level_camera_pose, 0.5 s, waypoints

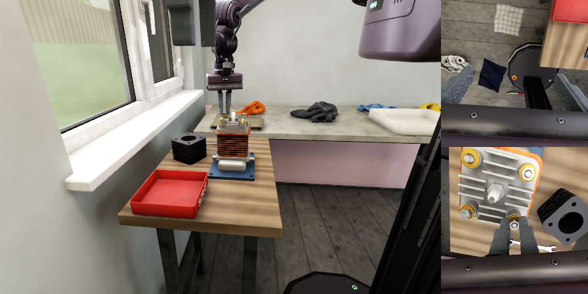R 9 191 748, 0 100 0, -98 0 -18, 12. L -25 -16 291, 0 100 0, 14 0 99, 110. Base. Camera 383, -1 40 92, 100 2 0
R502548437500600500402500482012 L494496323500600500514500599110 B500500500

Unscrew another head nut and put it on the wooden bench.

R503548437500600500402500483027
